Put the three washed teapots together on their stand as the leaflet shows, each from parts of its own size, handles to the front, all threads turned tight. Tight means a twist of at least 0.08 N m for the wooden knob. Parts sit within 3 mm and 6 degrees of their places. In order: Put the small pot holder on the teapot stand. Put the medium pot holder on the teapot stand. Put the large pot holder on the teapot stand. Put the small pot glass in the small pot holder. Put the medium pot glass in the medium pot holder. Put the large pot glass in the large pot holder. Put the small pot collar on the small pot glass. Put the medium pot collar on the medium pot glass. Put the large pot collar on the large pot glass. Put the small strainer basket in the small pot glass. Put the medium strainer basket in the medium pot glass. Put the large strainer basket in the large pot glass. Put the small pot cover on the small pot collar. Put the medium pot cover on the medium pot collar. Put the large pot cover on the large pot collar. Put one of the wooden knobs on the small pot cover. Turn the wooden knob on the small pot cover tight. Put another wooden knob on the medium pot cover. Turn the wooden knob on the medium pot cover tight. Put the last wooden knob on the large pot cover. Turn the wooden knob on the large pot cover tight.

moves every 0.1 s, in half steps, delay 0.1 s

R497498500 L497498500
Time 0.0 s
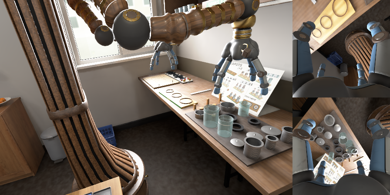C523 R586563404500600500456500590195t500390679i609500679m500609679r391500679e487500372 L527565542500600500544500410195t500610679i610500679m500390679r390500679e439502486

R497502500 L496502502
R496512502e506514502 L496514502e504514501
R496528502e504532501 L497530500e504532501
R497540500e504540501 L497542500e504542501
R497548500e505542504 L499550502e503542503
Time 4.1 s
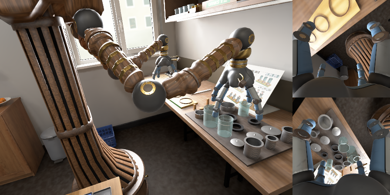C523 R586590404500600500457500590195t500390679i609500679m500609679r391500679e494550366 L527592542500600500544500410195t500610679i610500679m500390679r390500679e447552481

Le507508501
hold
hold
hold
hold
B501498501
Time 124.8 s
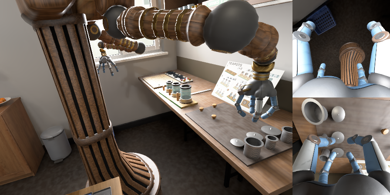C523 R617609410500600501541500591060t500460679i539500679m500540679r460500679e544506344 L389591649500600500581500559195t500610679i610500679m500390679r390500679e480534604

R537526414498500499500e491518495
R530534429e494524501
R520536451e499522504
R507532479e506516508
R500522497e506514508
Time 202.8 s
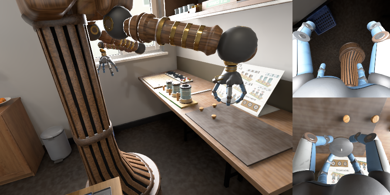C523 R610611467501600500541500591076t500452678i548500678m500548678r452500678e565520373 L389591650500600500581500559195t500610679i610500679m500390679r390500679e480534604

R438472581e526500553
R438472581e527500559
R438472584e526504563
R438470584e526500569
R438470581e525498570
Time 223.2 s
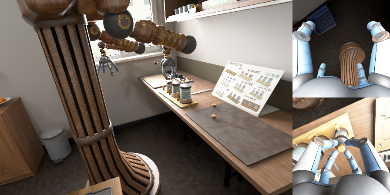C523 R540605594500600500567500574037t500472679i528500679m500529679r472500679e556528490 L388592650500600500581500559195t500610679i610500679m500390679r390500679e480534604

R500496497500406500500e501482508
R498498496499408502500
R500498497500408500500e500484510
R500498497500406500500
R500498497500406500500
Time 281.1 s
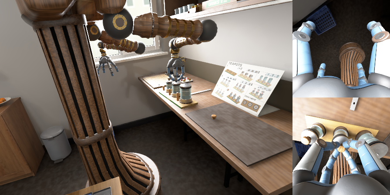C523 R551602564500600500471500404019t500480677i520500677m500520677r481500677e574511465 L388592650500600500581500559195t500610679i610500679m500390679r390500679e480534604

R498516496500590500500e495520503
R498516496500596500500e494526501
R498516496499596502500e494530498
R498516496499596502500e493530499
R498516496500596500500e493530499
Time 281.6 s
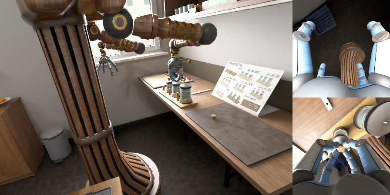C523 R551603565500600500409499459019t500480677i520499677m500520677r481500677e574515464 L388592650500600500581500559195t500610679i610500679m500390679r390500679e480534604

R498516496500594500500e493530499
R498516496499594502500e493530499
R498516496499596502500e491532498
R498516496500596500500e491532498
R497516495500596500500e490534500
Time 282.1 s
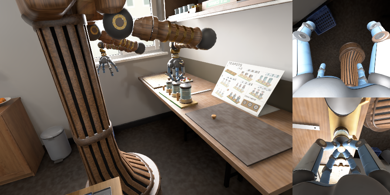C523 R551603564499600500412499547019t500480677i520499677m500520677r481500677e573521463 L388592650500600500581500559195t500610679i610500679m500390679r390500679e480534604

R497516497500596500500e488538498
R497516497499596502500e487536500
R498516496499594502500e487534500
R497516497500594500500e487536500
R497516497500596500500e487536500
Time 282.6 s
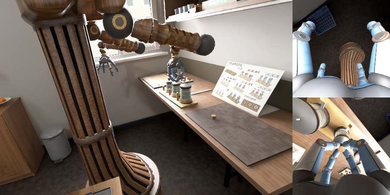C523 R551603564500600500483500599019t500480677i520499677m500520677r481500677e571528462 L388592650500600500581500559195t500610679i610500679m500390679r390500679e480534604

R495516496500596500500e484538500
R497516497500596500500e484536500
R497516497500596500500
R497514497500592500500
R497516497500580500500
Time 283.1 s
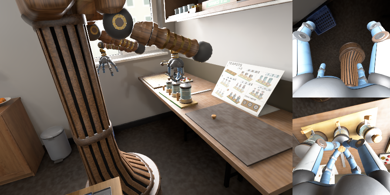C523 R551603564500600501567500574019t500480677i521498677m502520677r482501677e568536461 L388592650500600500581500559195t500610679i610500679m500390679r390500679e480534604

R498514496500560500500e487524503
R498510496500532500500
R500506497
R500502497
R498500496
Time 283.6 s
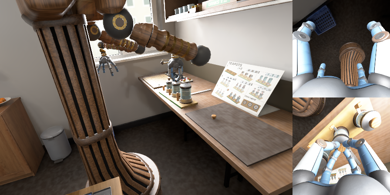C523 R551602564500600501589500546019t500480677i521498677m502519677r482501677e566541461 L388592650500600500581500559195t500610679i610500679m500390679r390500679e480534604

R497500497
hold
hold
R498498496
R498496493
R501496496
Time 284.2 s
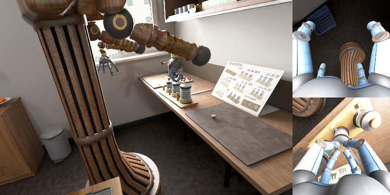C523 R551602564500600501589500545019t500480677i521498677m502519677r482501677e566541461 L388592650500600500581500559195t500610679i610500679m500390679r390500679e480534604

R506498499
R504498498
R498498496t500516491i476501486m499477486r523500486
Rt500505497i491500496m500492496r508500496
R497496497t500499500i501500500m500501500r499500500
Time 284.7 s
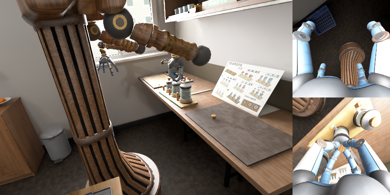C523 R551602564500600500589500545020t500480677i521498677m502520677r482501677e566541461 L388592650500600500581500559195t500610679i610500679m500390679r390500679e480534604

Rt500499500r499500500
Rt500499499i501500499m500501499r499500499
Rt500498499i501500499m500501499r498500499
Rt500494500i505500500m499506500r493500500
Rt500493501i507501501m499508501r491499501
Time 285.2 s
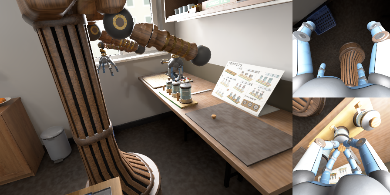C523 R551602564500600501589500545025t500477677i524498677m502522677r479501677e566540461 L388592650500600500581500559195t500610679i610500679m500390679r390500679e480534604

Ri505501501m499507502r493499502
Rt500497501i503501501m499504502r496499502
Rr498500501
Ri501501500
Rr499500500
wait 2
R502470491
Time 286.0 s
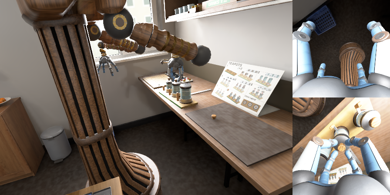C523 R551602564500600500589500545041t500470679i531500678m501531679r470500679e566540461 L388592650500600500581500559195t500610679i610500679m500390679r390500679e480534604

R505442481500496500500
R517446452500482500500e524472465
R528464422500470500500e528478435
R534484412500466500500e523490423
R532498415497464500500e516496427
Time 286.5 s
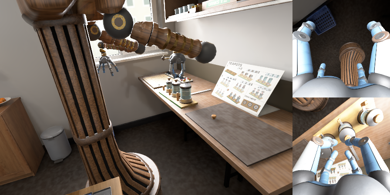C523 R554591555501600501583499556041t500470679i531500678m501531679r469500679e571536451 L388592650500600500581500559195t500610679i610500679m500390679r390500679e480534604

R528506422497464500500e512496432
R527510426499464502500e509494432
R526512431499464502500
R525512432497464500500
R524512434497464500500
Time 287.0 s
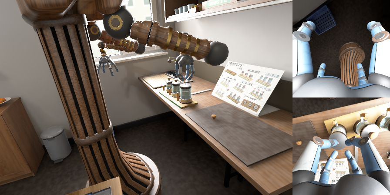C523 R563593534500600501558499581041t500470679i531500678m500531679r469500679e574535430 L388592650500600500581500559195t500610679i610500679m500390679r390500679e480534604

R522512435500464500500
R524512437500466500500e500488440
R523512438498466499500e500484443
R521512440499464502500e498486446
R521512440499464502500
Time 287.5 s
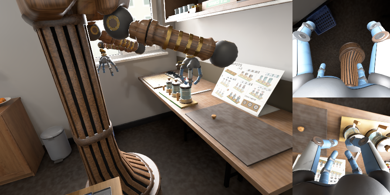C523 R570597516501600500527499596041t500470679i531500678m500531679r469500679e574533412 L388592650500600500581500559195t500610679i610500679m500390679r390500679e480534604

R524512439500466500500
R523512441500466500500
R521512440500464500500
R520512438500464500500e489480447
R523514438498464499500
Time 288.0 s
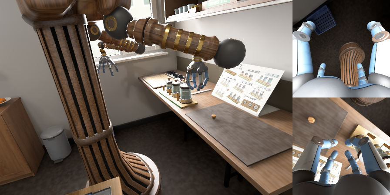C523 R576601500500600501492499600041t500470679i531500678m500531679r469500679e571530395 L389592650500600500581500559195t500610679i610500679m500390679r390500679e480534604

R523516438498466499500
R522518435500466500500
R525520435500464500500
R524526434500464500500
R524530434500466500500
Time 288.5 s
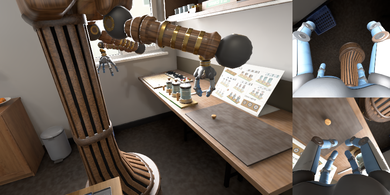C523 R583606482500600500458500591041t500470679i531500678m500531679r469500679e566525379 L389592650500600500581500559195t500610679i610500679m500390679r390500679e480534604

R525540432500466500500e480488458
R524550434500464500500
R519562446498468499500
R515568460498476499500
R507556479500488500500
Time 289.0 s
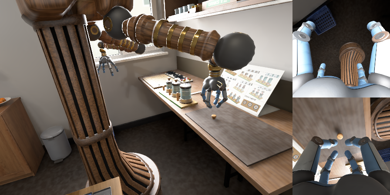C523 R590619465500600500430500572041t500470679i531500678m500531679r469500679e560524368 L389591649500600500581500559195t500610679i610500679m500390679r390500679e480534604

R501536493
R496520499
R494510501
hold
R500500500
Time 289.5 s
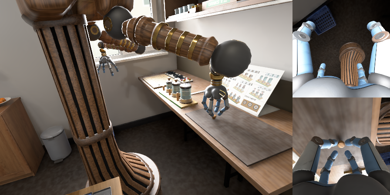C523 R590629462499600500427499568041t500470679i531500678m500531679r469500679e558529367 L389592650500600500581500559195t500610679i610500679m500390679r390500679e480534604

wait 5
R497498500
hold
hold
hold
R497508500
R497518500
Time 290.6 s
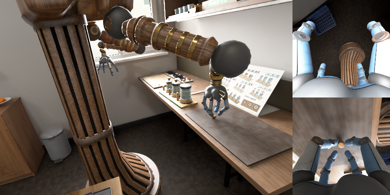C523 R590629462500600500427499568041t500470679i531500678m500531679r469500679e558529368 L389592650500600500581500559195t500610679i610500679m500390679r390500679e480534604

R497518500
R498514499
R498512499
R497508500t500502500i498500500m500497500r503500500
R497504500498500499500t500508500i493500500m500491499r508500500
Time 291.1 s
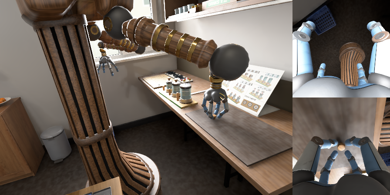C523 R590634462499600500427499568041t500470679i531500678m500531679r469500679e557531369 L389592650500600500581500559195t500610679i610500679m500390679r390500679e480534604

R498502499t500511500i489500500m500487499r512500500
Rt500511500i489500500m500489500r511500500
Rt500505500i495500500m500495500r506500500
R498500499t500501499r503500499
Rt500509494i487500492m499485491r514500491
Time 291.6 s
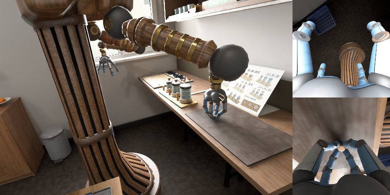C523 R590635462500600500427500568022t500479680i522500680m501521680r479500680e558532369 L389592650500600500581500559195t500610679i610500679m500390679r390500679e480534604

Rt500517490i477500486m499476485r524500485
Rt500519488i474500483m499473482r527500482
R499494502501498498500t500523486i469500479m499468478r532500478
R495470506501494498500t500523486i468500479m499467478r533500478
R493446512500488500500e517464504
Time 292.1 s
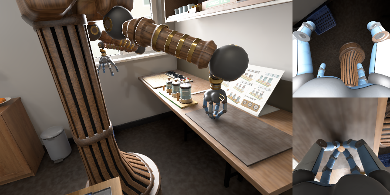C523 R590635463500600500426500568019t500480678i520500678m501519679r481500678e557532369 L389592650500600500581500559195t500610679i610500679m500390679r390500679e480534604

R488440524500478500500m499467477
R483444536500468500500
R482452540500464500500
R484460541500464500500
R482464540500464500500
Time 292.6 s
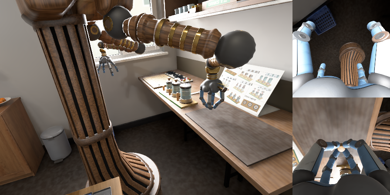C523 R587620470501600500412501548019t500480678i520500678m501519679r481500678e563522372 L389592650500600500581500559195t500610679i610500679m500390679r390500679e480534604

R482466540499464502500
R482470537499464502500
R483474536502464501500
R485474537502464501500
R485474537500464500500
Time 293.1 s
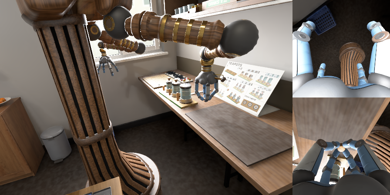C523 R583612481500600500401500515019t500480678i520500678m501519679r481500678e570515381 L389592650500600500581500559195t500610679i610500679m500390679r390500679e480534604

R482476537500464500500e522474539
R483476536502464501500
R483476536502464501500
R485478534500466500500
R485478534500466500500
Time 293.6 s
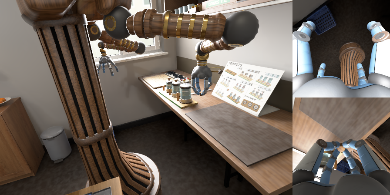C523 R579605492500600500402500479019t500480678i520500678m501519679r481500678e575509390 L389592650500600500581500559195t500610679i610500679m500390679r390500679e480534604

R483478536502464501500
R483478536503464500500
R483480536501464498500
R482478537500464500500
R484478538500464500500e513480547
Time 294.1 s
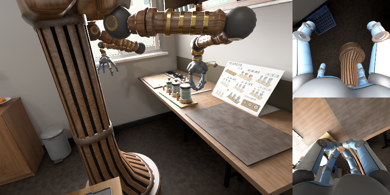C523 R575600502500600501415500447019t500480678i520500678m501519679r481500678e578505400 L389592650500600500581500559195t500610679i610500679m500390679r390500679e480534604

R482478540500464500500
R482478540500464500500
R481478542502464501500
R480478543502464501500
R479478547500464500500
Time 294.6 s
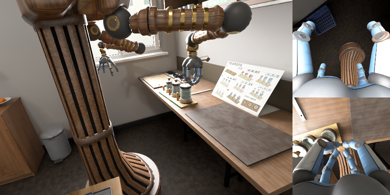C523 R570594514499600500439500421019t500480678i520500678m501519679r481500678e581501412 L389592650500600500581500559195t500610679i610500679m500390679r390500679e480534604

R479480550501464498500
R477484556501466498500e504488568
R476490558500468500500
R481504542500480500500
R490520518
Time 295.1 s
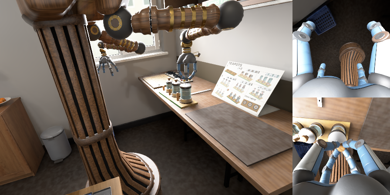C523 R564589529500600500470500405019t500480678i520500678m501519678r481500678e583498429 L388592650500600500581500559195t500610679i610500679m500390679r390500679e480534604

R496520502
R500512497
R500506497
hold
R498500499
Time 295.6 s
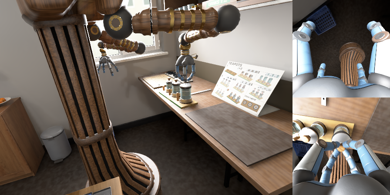C523 R563593532500600500472500404019t500480678i520500678m501519678r481500678e582501432 L389592650500600500581500559195t500610679i610500679m500390679r390500679e480534604

hold
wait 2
Ri469501479r532499478
R498500496
R499500494
hold
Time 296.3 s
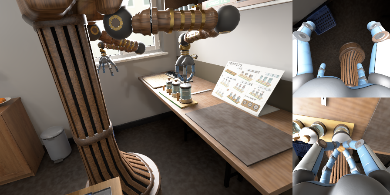C523 R563594532500600500472500404019t500480678i520500678m500519678r481500678e582501432 L388592650500600500581500559195t500610679i610500679m500390679r390500679e480534604

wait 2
R500500497
R498506496
R498510496
R500510497
R498508499
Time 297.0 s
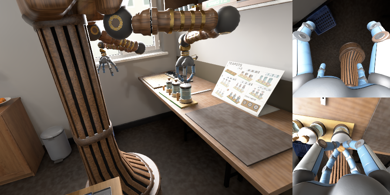C523 R563595532500600500472500404019t500480678i520500678m500519678r481500678e582502431 L388592650500600500581500559195t500610679i610500679m500390679r390500679e480534604

R498508499
R500508497
R498508496
R498506496
hold
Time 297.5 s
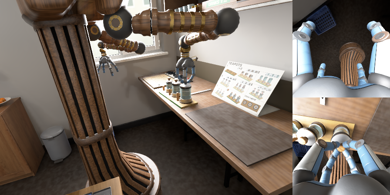C523 R563598532500600500472500404019t500480678i520500678m500519678r481500678e582503432 L388592650500600500581500559195t500610679i610500679m500390679r390500679e480534604

hold
R500506497500526500500e499506504
R500506497500554500500
R498506496500572500500
R498506496500586500500e497522500
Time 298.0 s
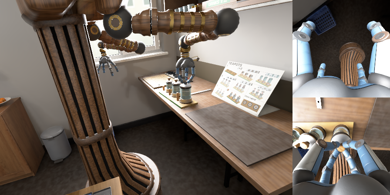C523 R563598532500600500453500412019t500480678i520500678m500519678r481500678e582504432 L388592650500600500581500559195t500610679i610500679m500390679r390500679e480534604

R498506496500592500500
R498506496500594500500e496526502
R498506496500594500500
R498506496500592500500e496524502
R498506496500592500500
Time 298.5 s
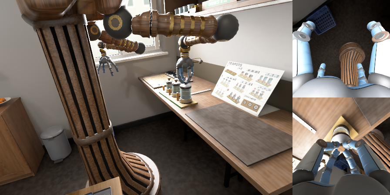C523 R563598532500600501402501479019t500480678i520500678m500519678r481500678e581510430 L388592650500600500581500559195t500610679i610500679m500390679r390500679e480534604

R498506496499594502500
R498506496499594502500e494530501
R498506496500592500500
R498506496500592500500e493530499
R498506496500596500500
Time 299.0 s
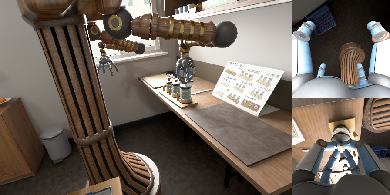C523 R563598532500600500422500563019t500480678i520500678m500519678r481500678e580517429 L388592650500600500581500559195t500610679i610500679m500390679r390500679e480534604

R498506496500598500500e490534502
R498506496500596500500
R497506497500596500500e490534502
R498506496500598500500
R498506496500598500500
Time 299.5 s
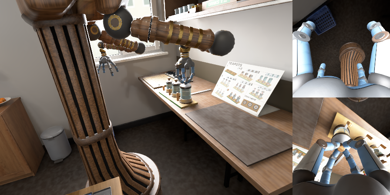C523 R563598532501600500504500600019t500480678i520500678m500519678r481500678e578525429 L388592650500600500581500559195t500610679i610500679m500390679r390500679e480534604

R498506496500596500500e486538501
R497506497500596500500
R497506497500598500500e485540503
R498506496502598501500
R498506496500598500500e481544505
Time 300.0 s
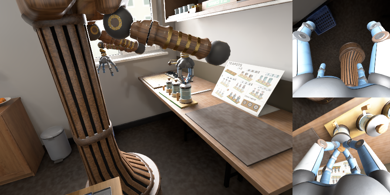C523 R563598532500600500583500556019t500480678i520500678m500519678r481500678e574535429 L388592650500600500581500559195t500610679i610500679m500390679r390500679e480534604

R497506497500598500500
R498506499500598500500e479542506
R498506496500600500500
R498506496500594500500e485526506
R497506497500578500500e508484499
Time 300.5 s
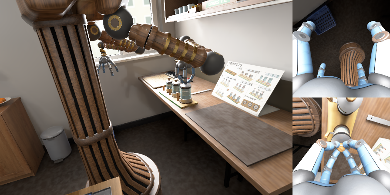C523 R563598532500600500594500465019t500480678i520500678m500519678r481500678e568547429 L388592650500600500581500559195t500610679i610500679m500390679r390500679e480534604

R498506499500554500500t500513493i482500490m500480489r519499490e520464498
R500504497500524500500t500501499i498500499m500498499r502500499
R500502497t500499500i501500500m500501500r499500500
R498502496t500499500i501500500m500501500r499500500
R500500497t500499500i501500500m500501500r499500500
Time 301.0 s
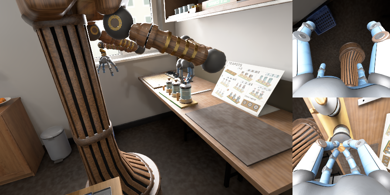C523 R563598532500600500572500430023t500478679i522500678m501521679r479500679e571542429 L388592650500600500581500559195t500610679i610500679m500390679r390500679e480534604

R500498497t500498499i502500499m500502499r498500499
R500498497500488500500t500493499i507500499m500507499r493500499
R498498496500464500500t500493500i507500500m500507500r492500500e510480500
R498498496500438500500t500496501i504500501r495500501
R500498497500416500500e516464500
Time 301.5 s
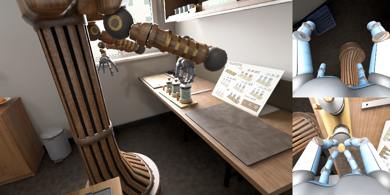C523 R563598532500600500584500446037t500471678i528500678m501528678r472500679e572541429 L388592650500600500581500559195t500610679i610500679m500390679r390500679e480534604

R500498497502406501500
R500498497502402501500e516460500
R500498497500402500500
R501498498500406500500e513464506
R500498497500406500500
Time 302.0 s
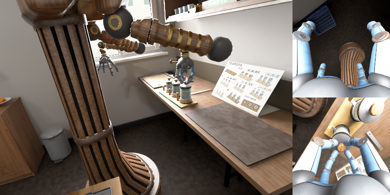C523 R563597532500600499594500534038t500471679i528500679m501529679r471500679e576530428 L388592650500600500581500559195t500610679i610500679m500390679r390500679e480534604

R500498497502406501500e510468503
R497500497502408501500
R500498497500408500500
R500498497500406500500e509466508
R500498497500406500500
